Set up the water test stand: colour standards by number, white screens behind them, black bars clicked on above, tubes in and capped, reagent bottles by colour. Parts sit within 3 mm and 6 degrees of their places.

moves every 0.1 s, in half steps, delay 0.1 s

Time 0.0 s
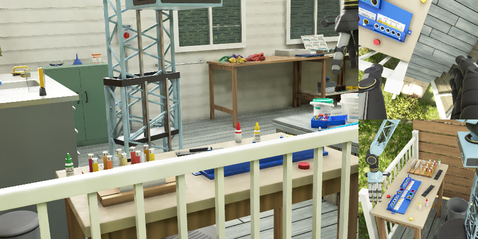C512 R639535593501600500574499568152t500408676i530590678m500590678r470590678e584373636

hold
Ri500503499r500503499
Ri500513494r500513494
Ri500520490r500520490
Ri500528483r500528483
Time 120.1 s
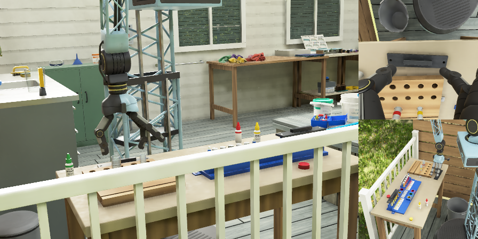C512 R450593582502600501594498534098t500438676i530624657m500559678r470624657e462409565

hold
hold
R500514500t500502500m500497500
R500526500t500501500
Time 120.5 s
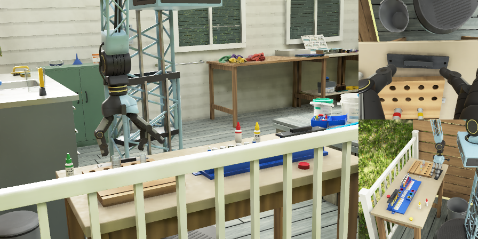C512 R450593582501600500594499534098t500438676i530624657m500559678r470624657e463410564

R500534500t500504500i500497503m500492500r500497503
R501530498t500502500i500500499m500498500r500501500
R500524500t500502500i500499500m500496500r500499500
R500514500i500501499m500502500r500501499
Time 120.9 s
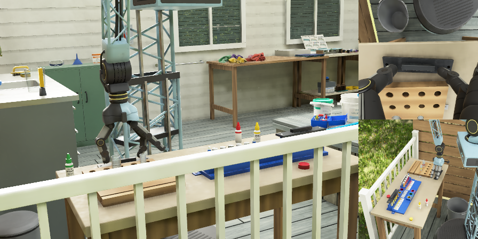C512 R450600582501600501594499534090t500441676i530623659m500554678r470624658e463416563

R500508500i500505496r500502498
Ri500505496r500503497
Rr500504496
hold
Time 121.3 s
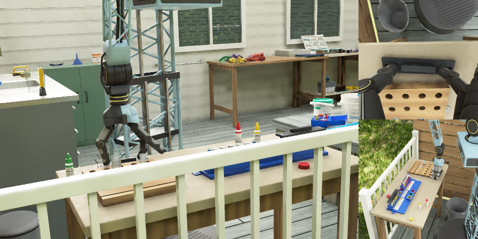C512 R450601582501600500594499534090t500441676i530625657m500555678r470621660e464418563

Rt500502500m500498500r500504497
R502502501t500505500m500494500
hold
Rt500506500
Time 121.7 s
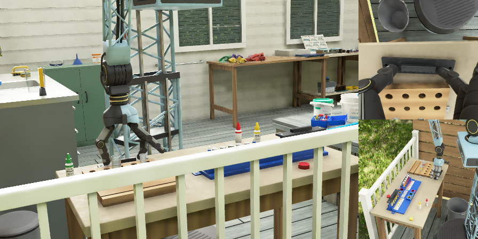C512 R450601582501600500594499534088t500442675i530623658m500553677r470624658e464418563

Rm500495500
Rt500505500m500495500
Rt500506500
Rm500500501
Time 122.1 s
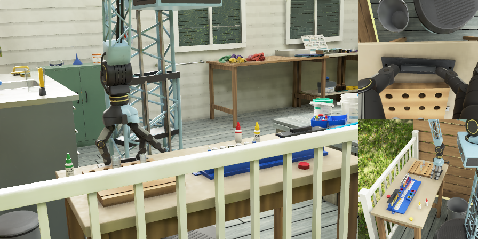C512 R450600582501600500594499534082t500445675i530623658m500550678r470625657e465418563

R499502502
Rt500505500
Rt500505500
Rt500505500
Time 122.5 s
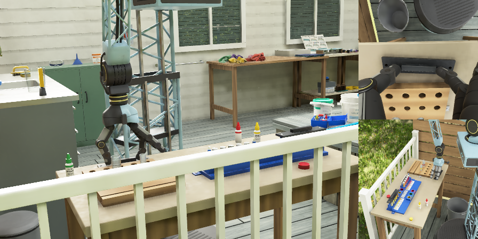C512 R450600582501600500594499534079t500448675i530623658m500551678r470625657e464418563

Rt500505500
Rt500505500
Rt500501500m500498500
Rt500504500i500499500m500492499r500496503
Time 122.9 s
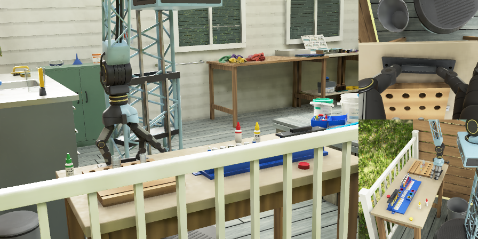C512 R450600582501600500594499534078t500450676i530623658m500551678r470625657e464418563

R502498501t500506500i500494505m500489499r500493506
R503480502i500491507m500490499r500493506
R510456499t500507499i500492506m500490499r500492506
R536434487500498500500i500495504r500492506
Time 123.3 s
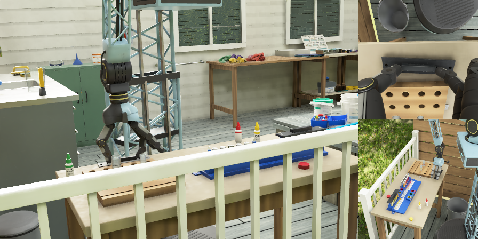C512 R450598582501600500594499534076t500450676i530613667m500549678r470618662e464417563

R571426473i500498501r500492506
R600438464500498500500r500492505
R614456461502498501500t500507500r500492505
R621470458502496501500i500496503r500492505
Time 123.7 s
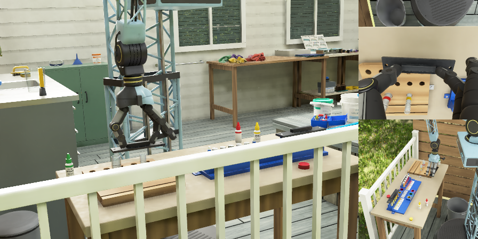C512 R466585577501600500593499536075t500451675i530608670m500549678r470608669e475402564

R623474454500496500500i500494504r500492505
R624478457i500495503r500493504
R624476457500496500500i500501499r500496502
R624478457i500501499
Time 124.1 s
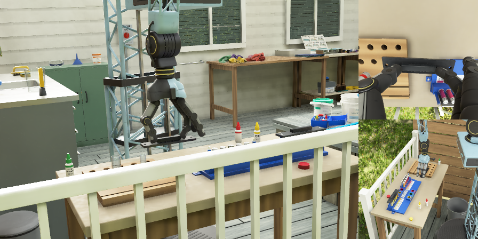C512 R491579567501600500593499537075t500451676i530603673m500549678r470599675e495395566

R624478457500496500500i500499500r500499500
R622478456
R621478458499498497500i500496502r500498501
R614480461499498497500i500495502r500497501
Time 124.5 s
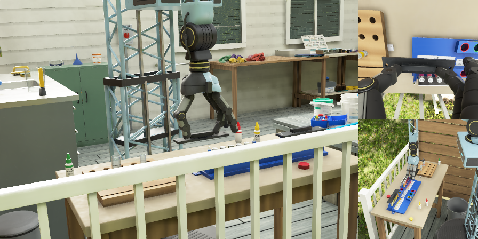C512 R517575559500600501592499540075t500451676i530602673m500549678r470598675e510391570

R600486464
R572502475500498500500i500496502
R539518487i500496502r500499500
R513516494
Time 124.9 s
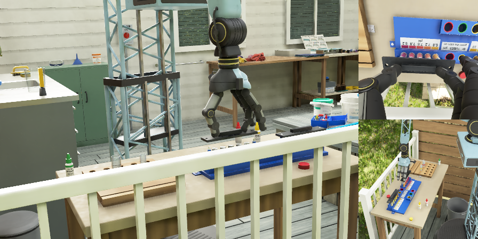C512 R535573552500600501591499541075t500451676i530598675m500549678r470595676e519391572

hold
hold
hold
R500506500
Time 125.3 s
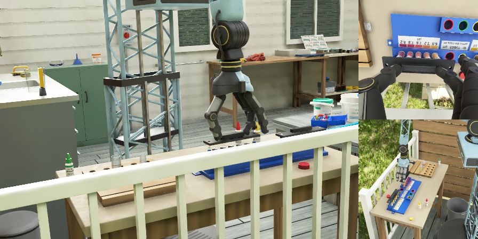C512 R536575552501600501591499541075t500451676i530595676m500549678r470594676e520393572

R500512500499500502500
R499514502
R501512503
R499514502
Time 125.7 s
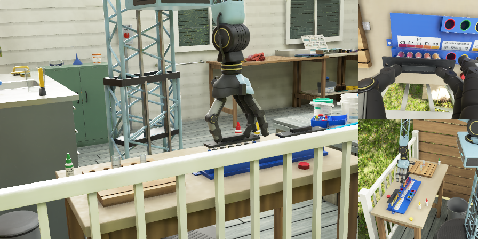C512 R536577552500600500591500541076t500451676i530595676m500549678r470594676e522395572

R498516499
R500516500
R500516500
R500522500
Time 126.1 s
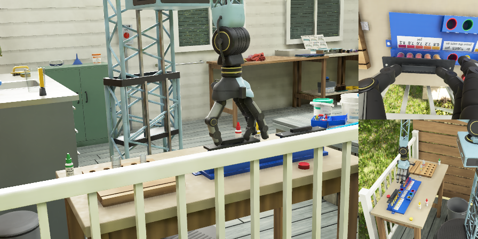C512 R536579552500600500591500541076t500450676i530595676m500549678r470594676e523397571

R499526502
R499530502
R500534500
hold
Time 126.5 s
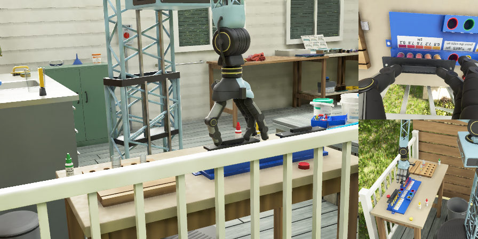C512 R536580552499600499591501541076t500451675i530595676m500550676r470594676e524397572

hold
R500520500t500505500m500492501
R502506501t500502500m500497500
R499498502t500499500m500501500
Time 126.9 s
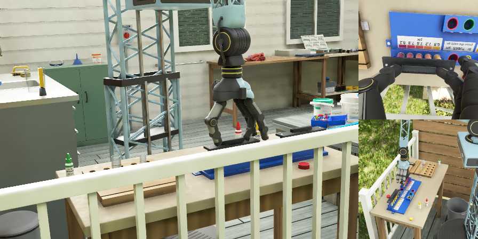C512 R536580552499600500591501541076t500451675i530595676m500550676r470594676e524397572

R499488502
R500470500
R500458500e494462510
R499468502t500493501i500513493m500503501r500514493e495470508
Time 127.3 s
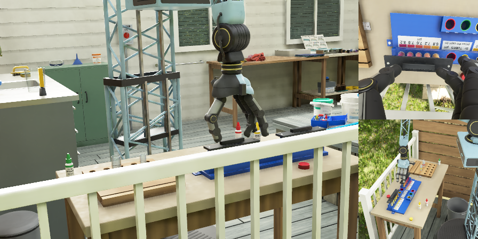C512 R536576552500600500591500541078t500450675i530595676m500551676r470594676e523394572

Rt500489501i500519490m500506501r500520489e498488503
R500500500t500488500i500523486m500507501
Rt500491500m500505501r500516489
R500500500t500490500i500512490m500497501r500514489
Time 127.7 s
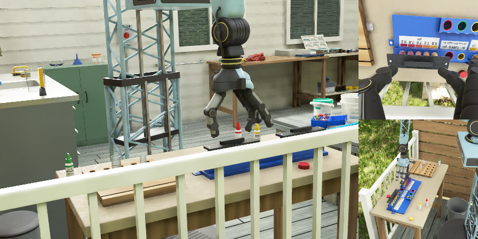C512 R536573552500600500591500541094t500440676i530616665m500557678r470612666e522391573

R500492500t500496500m500491501r500510492
R500484500t500502500m500488500
R496478500t500508500i500502498m500488500
R491476499t500511500m500489500
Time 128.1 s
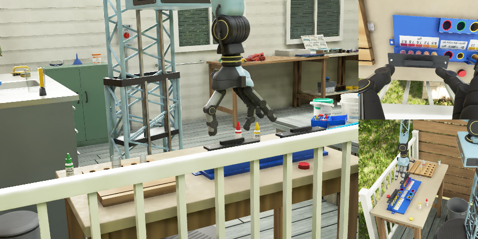C512 R536571552500600500591500541090t500435676i530624657m500548678r470624657e522389574

R480482497t500512500m500489500
R473490495t500511500m500488500
R459496493501500498500t500509500m500488500
R449498492t500509500m500488500
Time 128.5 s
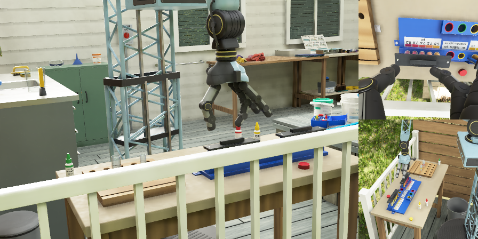C512 R532567551500600500591500541064t500448676i530625657m500535678r470624657e518386574

R440502491t500510500m500495500
R438504490501498498500t500512500m500495500
R438504490t500512500
R436504489t500512500
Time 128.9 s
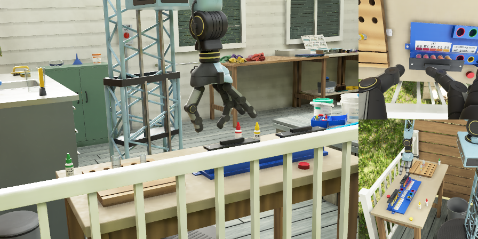C512 R520568549501600501591498542044t500459676i530625657m500526678r470624657e507386571

R435504490501500498500t500512500
R435504490t500503499i500499501m500496499r500499501
R435504490499498497500t500502500i500500499m500500499r500501500
R436504489t500503500i500500499m500501500
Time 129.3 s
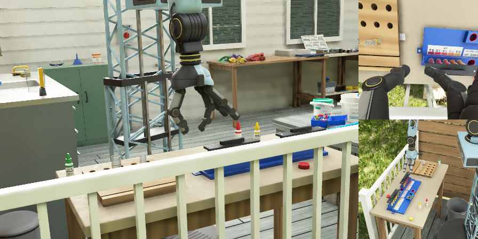C512 R506569547502600501591497542031t500469676i530624657m500523678r470624658e493387569

R437504491501500498500t500503499i500501500m500499499
R435504490501500498500t500506498i500498502m500493498r500497503
R435506490501500498500t500502500i500501500m500501500r500500499
R436506489501498498500t500502500i500499501m500498500r500500499
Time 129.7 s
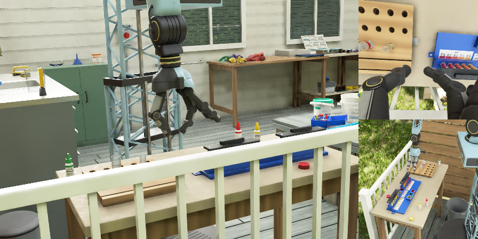C512 R493569545504600502590496543025t500473675i530624658m500521677r470623658e479388569

R438508490t500500501i500501499m500504502r500502498
R438512490501500498500m500503501
R440520491
R443526490499500497500
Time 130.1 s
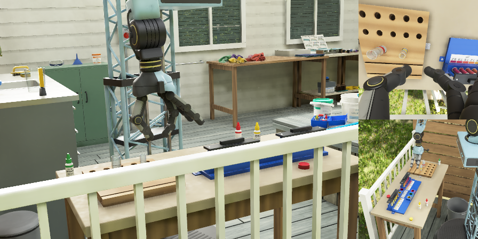C512 R480572542505600503590494543028t500473676i530624657m500524678r470625657e464391569

R452532494
R464534494501498498500
R478540498
R488542497
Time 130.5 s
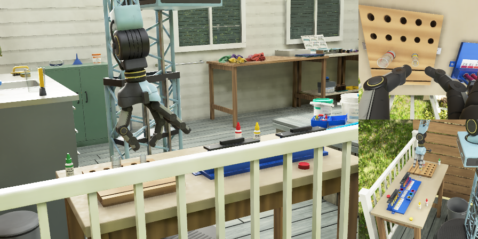C512 R470578541506600503589493544029t500473676i530625657m500525678r470625657e453398570

R497538501
R501530498
R502522501
R500516500
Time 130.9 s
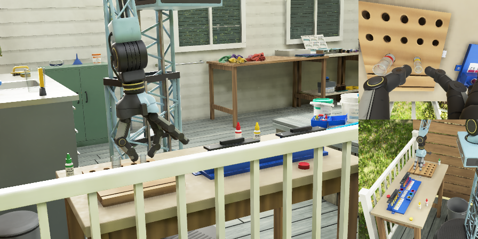C512 R470586541506600503589493544029t500473676i530625657m500525678r470625657e451405568

hold
hold
R500500500
hold
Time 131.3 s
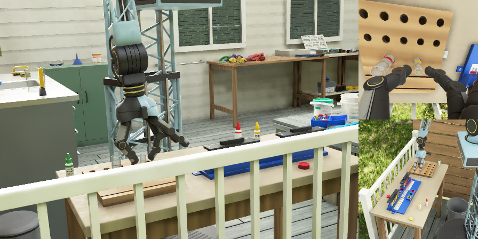C512 R470587541506600503589493544029t500473676i530625657m500525678r470625657e452407567

Rt500502500m500498500
Rt500505500m500495500
R502502501m500495500
Rt500505500m500495500
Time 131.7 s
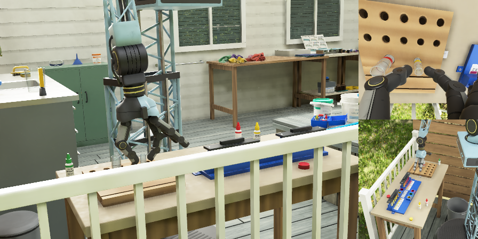C512 R470588541506600503589493544023t500476676i530625657m500522678r470625657e452407567

Rt500505500m500495500
Rt500505500m500495500
R500494500t500505500m500495500
R500472500t500502499i500499501m500496498r500499501
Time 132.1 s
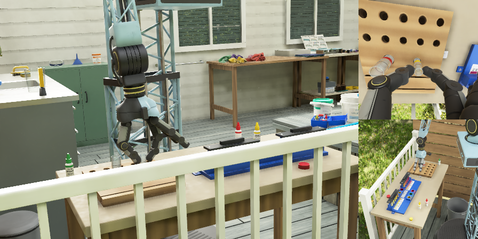C512 R470588541506600503589493544015t500480676i530625657m500518679r470625657e452408567

R508446503500496500500t500504498i500494505m500491496r500493506
R535426512500488500500i500493506
R567422521500480500500t500507498i500492506m500490497r500492506
R603436527500472500500t500508497i500492506m500489496r500492506
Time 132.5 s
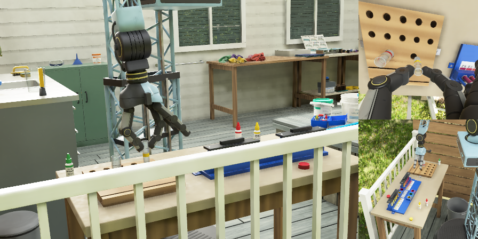C512 R474576542506600503587493549014t500480676i530619661m500517678r470619662e454398569

R624456532502468501500t500509497i500492506m500488496r500492506
R632472538502462501500t500509497i500492505m500486495r500492505
R634478539500458500500i500492505r500492505
R634482539501456498500t500510496i500492505m500485494r500492505
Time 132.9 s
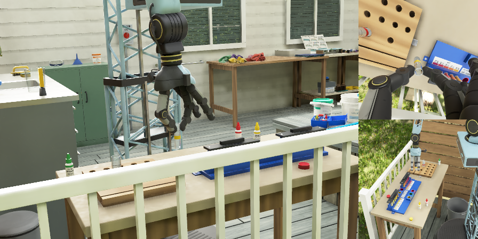C512 R499567549505600504572494569012t500481676i530610668m500516678r470609669e474387569

R634482539501456498500i500492505r500492505e611484508
R632482538500454500500i500492505r500492505e610486512
R635482537500454500500i500491504r500494503e605488516
R634484539502456501500e593494518
